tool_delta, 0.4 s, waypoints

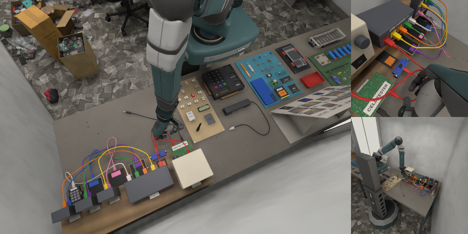R -3 790 232, 47 88 -3, -84 44 -33, 7, tips 18 31 107, 18 63 108, 6 43 74. Base. Camera 1690, 3 93 38, 100 -3 0

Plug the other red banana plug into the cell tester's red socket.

R478518481511463465499t500500500i500499500m500500499
